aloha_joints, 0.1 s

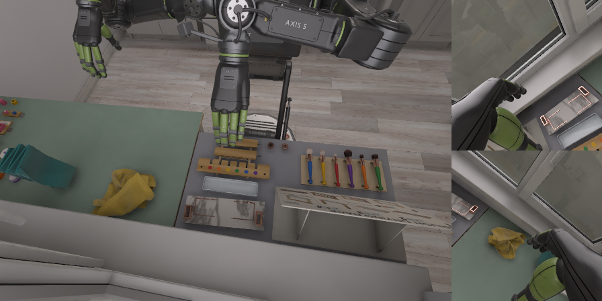R joints 1 77 49 123 88 -106 24, 323 -421 411, 0 0 -100, 100 0 0, 96, tips 15 -12 123, 21 106 124, 4 106 125, -13 107 122, -28 104 102. L joints 106 12 -77 92 70 -98 77, 495 -32 416, 0 0 -100, -100 0 0, 96, tips 15 12 123, 21 -106 124, 4 -106 125, -13 -107 122, -28 -104 102. Torso joints 431. Base. Camera 819 71 871, -46 -17 -87, -20 98 -8
[1.856, 0.203, -1.353, 1.602, 1.219, -1.715, 1.335, 1.00, 0.015, 0.012, 0.123, 0.021, -0.106, 0.124, 0.004, -0.106, 0.125, -0.013, -0.107, 0.122, -0.028, -0.104, 0.102, 0.018, 1.347, 0.862, 2.155, 1.537, -1.854, 0.426, 1.00, 0.015, -0.012, 0.123, 0.021, 0.106, 0.124, 0.004, 0.106, 0.125, -0.013, 0.107, 0.122, -0.028, 0.104, 0.102, 0.431, 0.000, 0.000, 0.000]

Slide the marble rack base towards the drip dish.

[1.844, 0.232, -1.351, 1.642, 1.219, -1.708, 1.330, 0.87, 0.015, 0.001, 0.124, 0.021, -0.094, 0.125, 0.004, -0.094, 0.125, -0.013, -0.095, 0.122, -0.028, -0.095, 0.107, 0.088, 1.315, 0.782, 2.171, 1.514, -1.850, 0.400, 0.86, 0.015, 0.000, 0.124, 0.021, 0.094, 0.125, 0.004, 0.094, 0.125, -0.013, 0.095, 0.122, -0.028, 0.095, 0.107, 0.432, 0.000, 0.000, 0.000]
